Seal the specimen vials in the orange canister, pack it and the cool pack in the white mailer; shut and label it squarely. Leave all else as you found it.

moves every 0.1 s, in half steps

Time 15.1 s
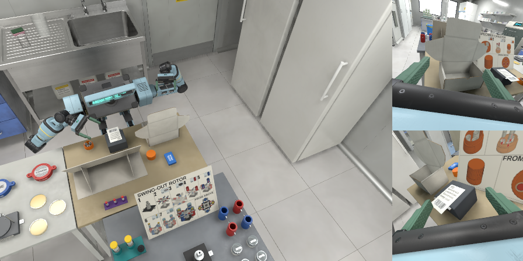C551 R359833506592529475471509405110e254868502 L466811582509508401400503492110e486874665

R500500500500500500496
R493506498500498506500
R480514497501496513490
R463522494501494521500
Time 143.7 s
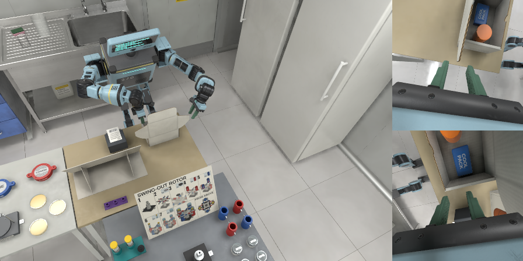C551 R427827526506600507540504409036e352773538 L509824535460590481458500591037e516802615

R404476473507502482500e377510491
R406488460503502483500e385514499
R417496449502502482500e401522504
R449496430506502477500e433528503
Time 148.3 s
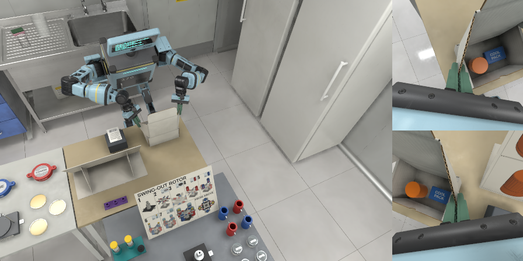C551 R429828514541587472444500417002e331769539 L490828541495590456401501511002e524812627

R514500517500536500500 L479502501501464501500
R512504519494534497500e534474509 L479506504496466499500
R511508520489530494500 L479510507489470497500
R510510521487530493500e530494502 L479512507486470497500
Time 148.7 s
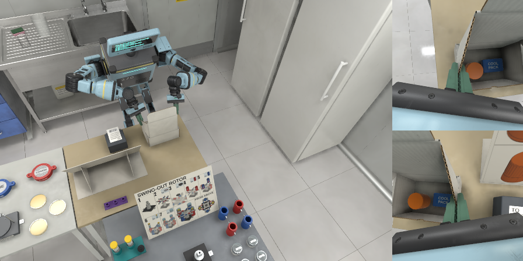C551 R432829518534584457423498436002e338764541 L485829542510587452402502483002e522813624

R510510519489530491500e531510495 L479512504487470498500
R511512517487530490500e535508496 L480512502486470500500
R512512516489530488500 L482514501486470500500
R514512514489530488500 L482514501484470501500e485510484
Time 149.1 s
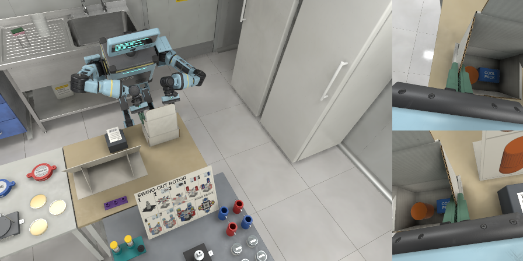C551 R434831522529577442411499455002e346765541 L480831542524581446408501461002e519816621

R513512513487528487500 L482516501483472500500e492496489
R504518513482518487500 L487520504479482495500e506492503
R496524513475506485500 L493526510475494491500e515498519
R494528511471502487500 L496530513470498490500e515512524
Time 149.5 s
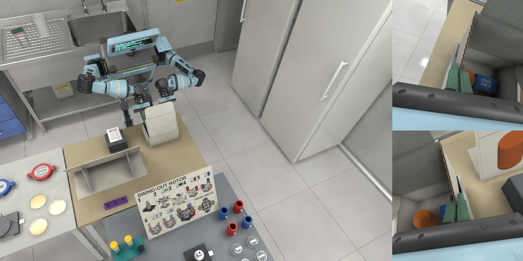C551 R435834524527566430406503467002e354767541 L477834543534571438414498450002e519815621

R496528510471502487500 L497530511470498490500
R497528508471502487500 L498530510472498488500e505526517
R496526507473500490500 L498528510475502488500e513488513
R491518503482490498500 L504520510486510488500e520466517
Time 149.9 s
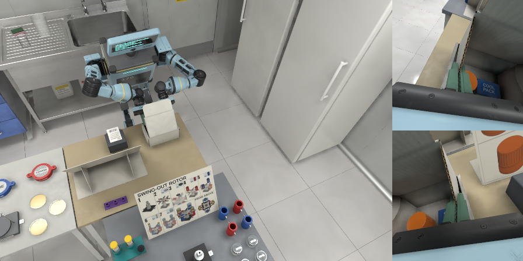C551 R434840527533543416406505465002e361773540 L476840545541549423413495451002e521817625

R487508498491484508500 L510508507500516489500e521474524
R489502497498488507500 L508504506504512493500e514486520
Le506496509
hold
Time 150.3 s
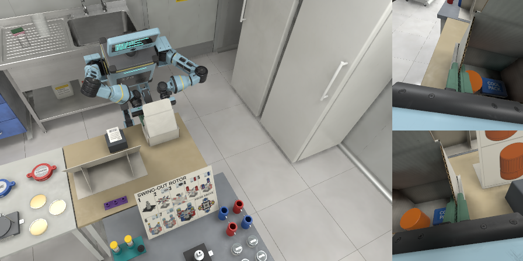C551 R432841526539540417410500457002e359772540 L478841547537546419409501459002e524813629

R500500500503502500500
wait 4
R499500499
hold
hold
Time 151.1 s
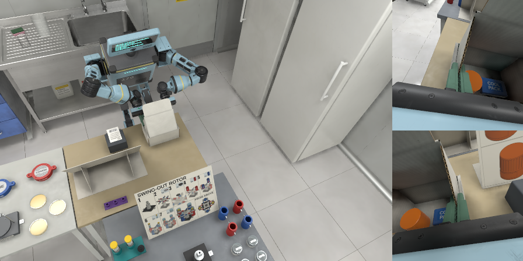C551 R432841526539540417409500458002e359772540 L478841547537546419409501459002e525813629

L500502500501500501510
hold
hold
hold
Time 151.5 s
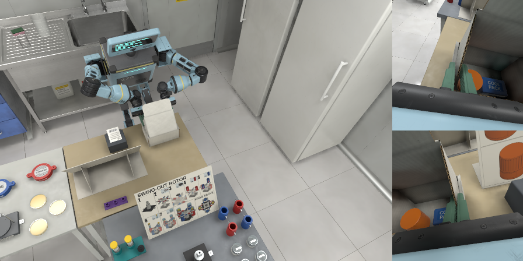C551 R432841526538540417409500458002e359772540 L478841547537547420409500459012e525813629

L496498510
L488496528
L487488541500502500505
L489478546501504499500
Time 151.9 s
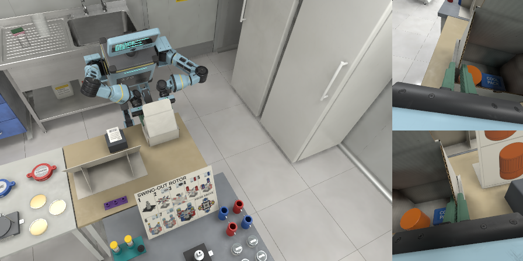C551 R432841526538540417409500458002e358772540 L476841551536547419409500459012e525814630

L505456540504510496522
L529432522509520492500e540440561
L549416508512526489522e545426584
L555410505512528489500e537432593
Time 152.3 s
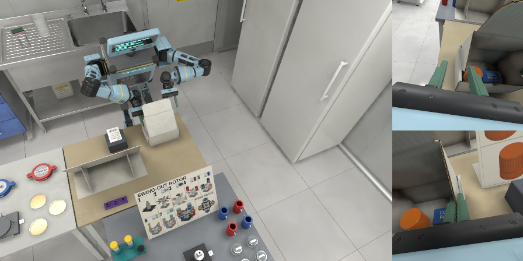C551 R432841526538540417409500458002e358772540 L481827557528550418404507471049e532803641

L552412502512530489521e528446590
L550416497512532489500e518452580
R499502499 L544426488512534489515
L539436477509534489500
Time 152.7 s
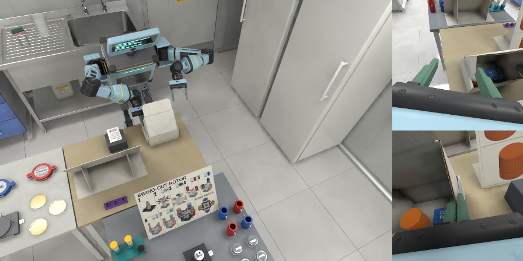C551 R432841526538541417409500458002e359771540 L492809557513555418401516495082e536793658

L526458466510534490506
L518468455509534489500
L507484444509534489500
L500498436509536489500
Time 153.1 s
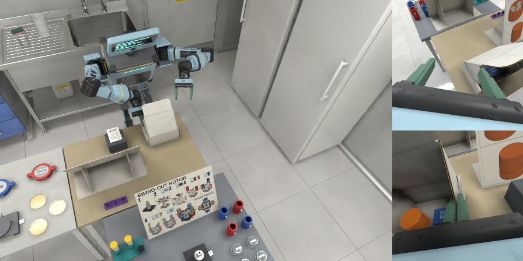C551 R432841526538540417409500458002e359772540 L496802548497561421405523521088e535790655

L491508431509536489500
L484512432507534490500
L474512439509534489500
L466508447509534489500
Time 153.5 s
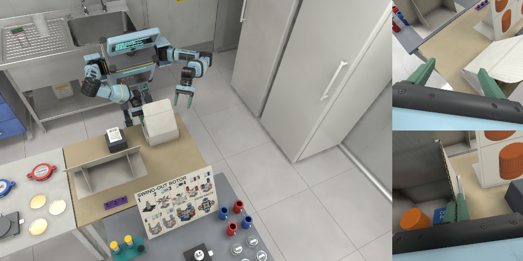C551 R432841526538540417409500458002e359772540 L493804533482567428416527547088e531790641

L455504457509534489500
Re497502500 L447500468510534490500e467484440
L437494478512534489500
L428490489512532486500
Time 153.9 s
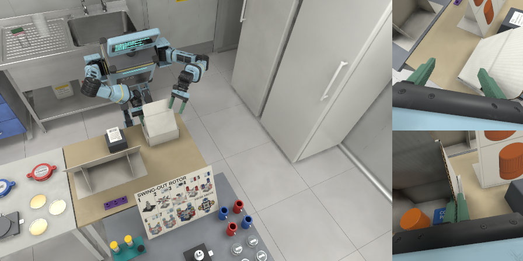C551 R432841526538540417409500458002e359772540 L482805526470574440433528568088e524787628

L421488496510532487500
L418488501512532489500
L425488503512530489500
L439488503509524492500
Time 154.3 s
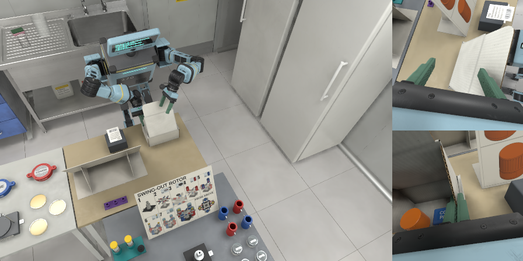C551 R432841526538540417409500458002e359772540 L465802525465582454453527584088e515783617

L462494501506514494500
L486498500
L497500500
L500500500500500500500
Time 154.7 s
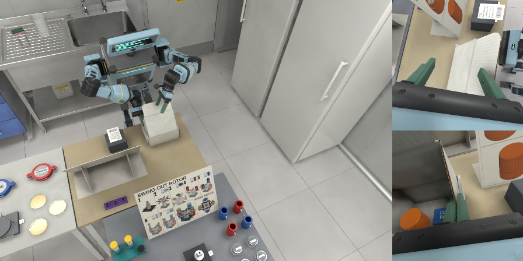C551 R432841526538540417409500458002e359772540 L460801526464584459459526588088e511781613

hold
L497502503
L494508511
L493518518
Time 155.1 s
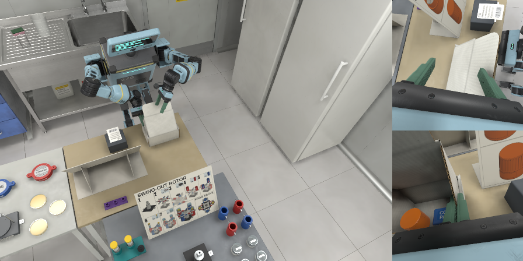C551 R432841526538540417409500458002e359772540 L459802527464584459460526588088e512782614

L490526524
L490536524
L490544521500500500503
L491552517
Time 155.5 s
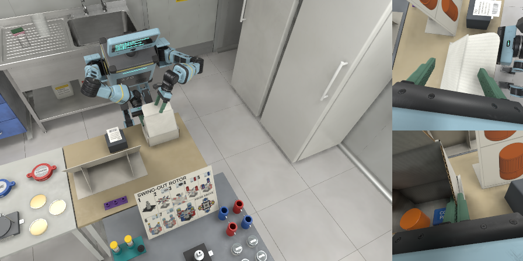C551 R432841526538540417409500458002e359772540 L457807532464583458459526587089e516785617

L493558515e515520513
L497556508
L500552500
L504550490
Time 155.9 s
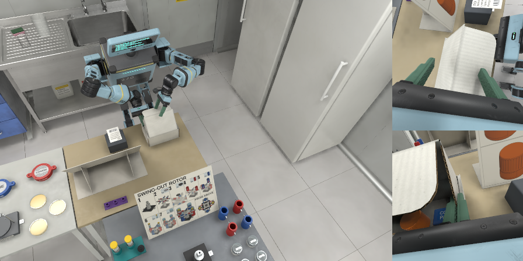C551 R432841526539540417409500458002e359772540 L456818533464583458459526587091e518789619

L509542480
L512534475
L510528473
L510522476
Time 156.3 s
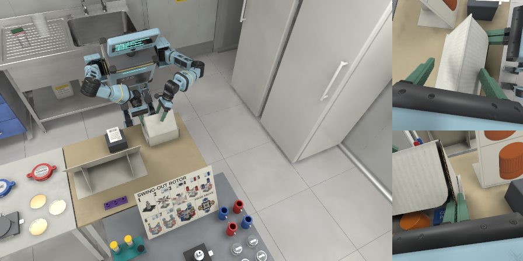C551 R432841526538541417409500458002e358772540 L458825529463584459460526588091e517793617

L509514480
L504508493499500499475
L497508508
L493508518499500499465
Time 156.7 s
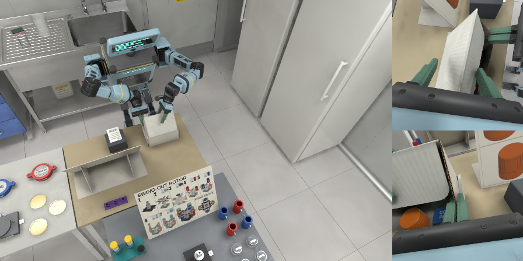C551 R432841526537541417409499459002e359772540 L459827528464584459460526588071e517794616

L493506518
R500502503501498499510 L496502510
hold
hold
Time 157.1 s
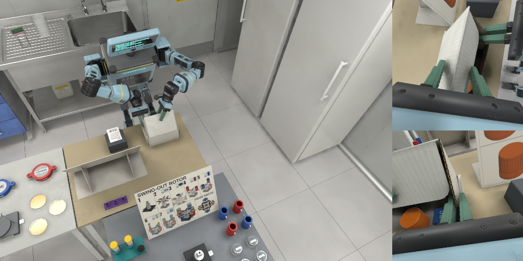C551 R432841526538541417409499458012e359772540 L458828531464584459460526588051e518794618

hold
R497498508
R490494527
R480488539499498501503
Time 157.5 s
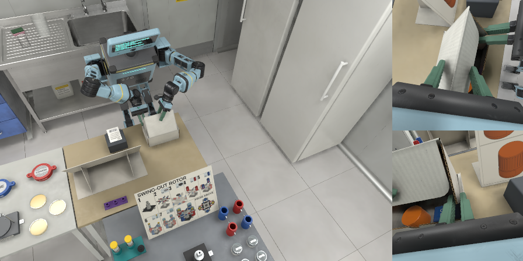C551 R431840529538541417409500458012e359772540 L458828531464584459460526588051e518794618

R474484542499494504500e496480507
R471474525500488508513
R472464497501480516500e422468500
R472456477501472521512e385484497 L499506504494500497500
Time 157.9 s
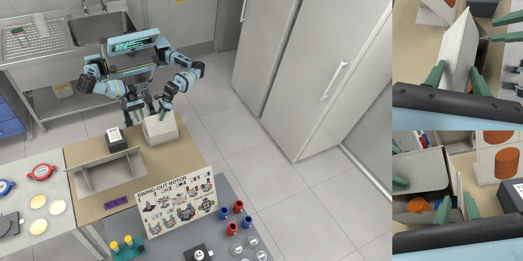C551 R425835534543543421414494450028e350766541 L458828531464584459460526588051e518794618

R471454470500470523500e370496498 L496516510483498491500
R471450470498470521510e371506505 L493524515475498488500
R469450474498470521500e382512514 L493528515472500488500
R466452477495470521507e394516519 L494530514472500488500
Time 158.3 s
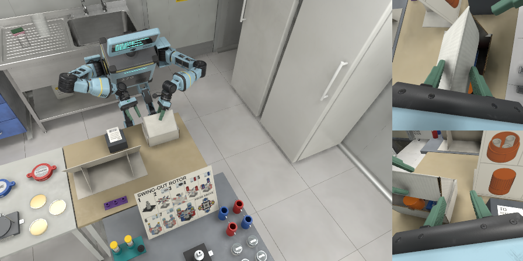C551 R419825528552551431429481433050e324766542 L456831533470578445462543582051e522796622

R464452480493472521500e401520521 L496530513471500487500
R459452484491472522504e409526524 L496532510473500487500
R458452485488472522500e418528527 L497532508473500487500
R455454488485472522500e425530528 L496526507486500494503
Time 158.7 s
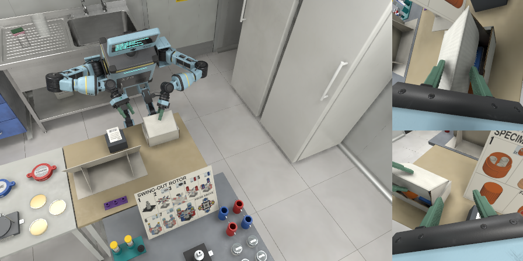C551 R411814524557555439449466421061e304771547 L455837536477567430468563571051e524801626

R452456491484474521500e430532529 L497514506511500506500
R451462495484474521500e439532529 L497504506529500513509
R451472495484474521500e444534529 L494502508537500515500
R452488496483474520500e447540529 L493502513537500515508
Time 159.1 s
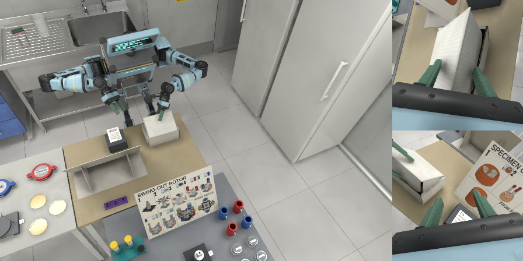C551 R400806523560557444471450418061e290778553 L455838537473575440464550579065e524799625

R452504496481474521500e453542529 L493502515536502518500
R452526499483474522500e454544530 L493502515535502516507
R452546502484474524500 L493508515534500515500
R453566501485476522500 L493512513528500512500
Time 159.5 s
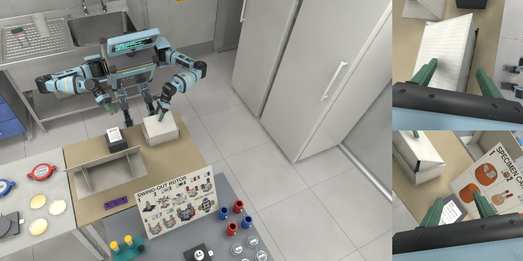C551 R391809523561559448492439422061e280788560 L453839540464583458460527587080e522798622

R455586502485476522500 L494520511520500509500
R459596504485478522500 L494524508510500504500
R459602504487478521500 L497528506
R463590505490480518500 L499526504e500504500
